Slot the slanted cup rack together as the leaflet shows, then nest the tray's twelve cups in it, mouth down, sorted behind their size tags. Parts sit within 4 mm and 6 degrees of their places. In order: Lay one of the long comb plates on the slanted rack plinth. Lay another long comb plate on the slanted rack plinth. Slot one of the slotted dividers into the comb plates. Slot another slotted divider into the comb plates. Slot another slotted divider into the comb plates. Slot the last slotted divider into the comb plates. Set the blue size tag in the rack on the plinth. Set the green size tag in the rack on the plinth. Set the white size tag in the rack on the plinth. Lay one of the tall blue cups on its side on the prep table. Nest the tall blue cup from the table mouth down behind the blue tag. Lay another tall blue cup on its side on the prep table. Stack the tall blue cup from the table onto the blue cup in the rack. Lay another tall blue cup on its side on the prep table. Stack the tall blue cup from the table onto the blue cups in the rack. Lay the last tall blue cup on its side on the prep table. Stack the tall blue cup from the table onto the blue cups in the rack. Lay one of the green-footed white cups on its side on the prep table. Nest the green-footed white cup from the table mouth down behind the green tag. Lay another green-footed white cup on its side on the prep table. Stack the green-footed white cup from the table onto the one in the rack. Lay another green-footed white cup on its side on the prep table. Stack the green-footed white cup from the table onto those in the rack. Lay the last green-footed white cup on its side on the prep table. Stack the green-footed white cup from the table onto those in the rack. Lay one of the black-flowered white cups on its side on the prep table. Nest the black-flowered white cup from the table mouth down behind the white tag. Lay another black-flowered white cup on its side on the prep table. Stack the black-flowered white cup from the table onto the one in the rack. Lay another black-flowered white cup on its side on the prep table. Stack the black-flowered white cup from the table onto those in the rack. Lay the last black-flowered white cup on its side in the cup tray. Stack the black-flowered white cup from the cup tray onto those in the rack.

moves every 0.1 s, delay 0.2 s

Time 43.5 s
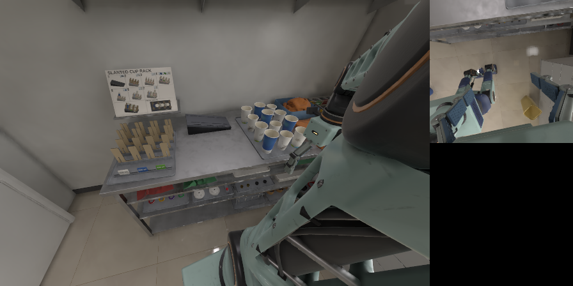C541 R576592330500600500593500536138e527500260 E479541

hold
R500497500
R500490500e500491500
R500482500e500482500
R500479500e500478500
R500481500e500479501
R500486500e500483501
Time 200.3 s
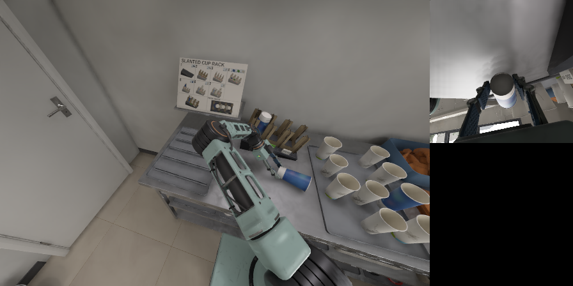C547 R585667356563567460554499584059e496573324 E517547

R500495501
R499487502502501501500
R499474508507505504500
R499460515513509506500e512462496
R499450521518513509500e518453493
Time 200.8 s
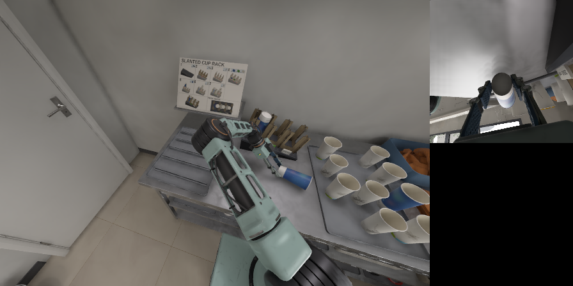C547 R584663357562568461555498584053e497571323 E517547

R497445526521516511500
R497445528523517511500
R497445529523516511500
R497444529524516511500e522459483
R498443529524517512500e521464482
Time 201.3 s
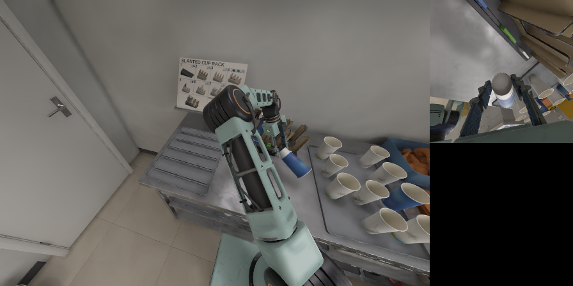C547 R583635370539589477576483562053e507546319 E517547

R497444529524517512500
R497444530524516511500
R497444529524516511500
R498444530524517512500e513477479
R499447529524516512500e510481481
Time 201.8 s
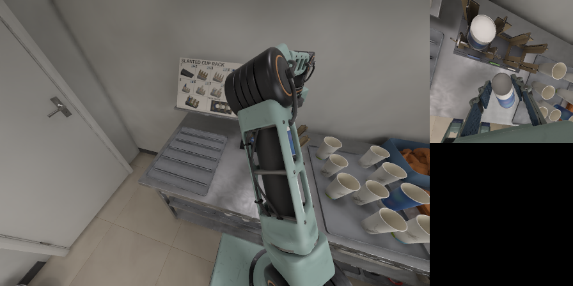C547 R581604386516598512595481527053e518526308 E517547

R498450530524516511500
R497458529524516511500
R497470529524516512500
R498483530524516511500
R498495528522515510500
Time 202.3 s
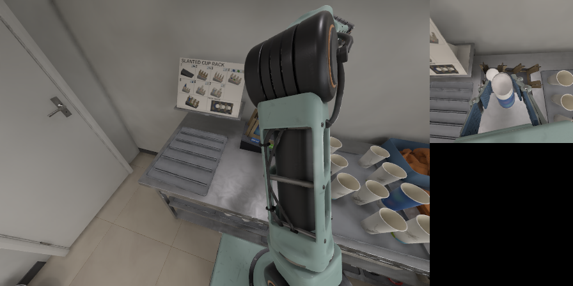C547 R580578402505586550600499491053e523515297 E517547

R497502522518512508500
R499506514512508505500
R500507506507504502500
hold
R499501500
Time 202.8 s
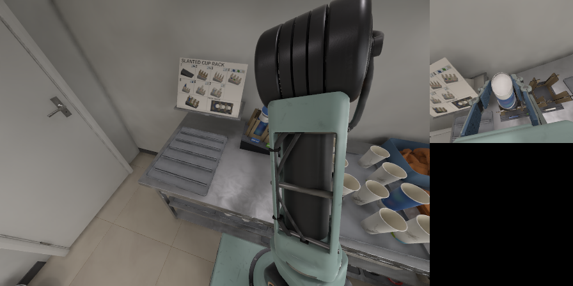C547 R579576413507567574594520472053e524511292 E517547

R499500500
hold
hold
R499503500500500499500
R498507500499500498500e494503503
R496515501499500497500e492504505
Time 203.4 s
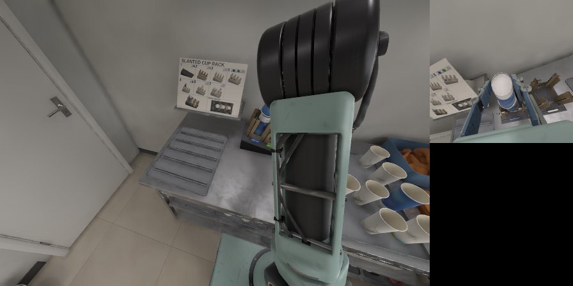C547 R579577413507566575594521472053e524511291 E517547

R494525502499500497500
R493534501
R493538502
R493536502
R493532502e499507510
